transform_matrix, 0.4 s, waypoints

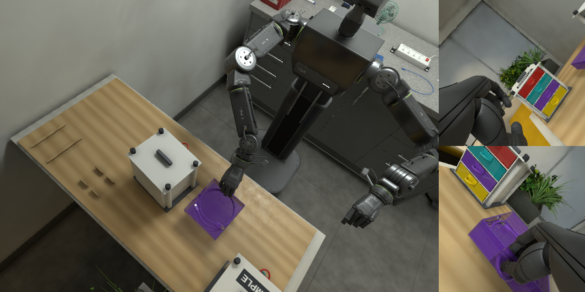R 684 12 92, 20 4 -98, 96 19 21, 3, tips 15 34 103, 18 50 106, 4 48 106, -11 46 102, -23 43 92. L 594 354 257, 52 -2 -86, -82 30 -50, 15, tips 14 -20 90, 14 -59 92, 6 -37 62, -8 -34 55, -18 -33 50. Base. Camera 1061 98 1010, -47 -22 -85, -61 78 14
right matrix: -0.190 0.961 0.203 0.684 0.982 0.187 0.036 0.012 -0.003 0.206 -0.979 0.092; gripper: 0.003; thumb: 0.015 0.034 0.103; index: 0.018 0.050 0.106; middle: 0.004 0.048 0.106; ring: -0.011 0.046 0.102; little: -0.023 0.043 0.092
left matrix: -0.265 -0.815 0.515 0.594 -0.954 0.299 -0.018 0.354 -0.139 -0.496 -0.857 0.257; gripper: 0.015; thumb: 0.014 -0.020 0.090; index: 0.014 -0.059 0.092; middle: 0.006 -0.037 0.062; ring: -0.008 -0.034 0.055; little: -0.018 -0.033 0.050
base: 0.000 0.000 0.000

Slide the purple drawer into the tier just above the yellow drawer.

right matrix: -0.099 0.991 0.084 0.543 0.995 0.097 0.026 0.004 0.018 0.087 -0.996 0.127; gripper: 0.000; thumb: 0.013 0.064 0.086; index: 0.016 0.025 0.093; middle: 0.004 0.036 0.100; ring: -0.010 0.040 0.099; little: -0.023 0.044 0.092
left matrix: -0.265 -0.815 0.516 0.594 -0.954 0.298 -0.019 0.354 -0.139 -0.497 -0.857 0.257; index: 0.014 -0.059 0.091; ring: -0.008 -0.034 0.056
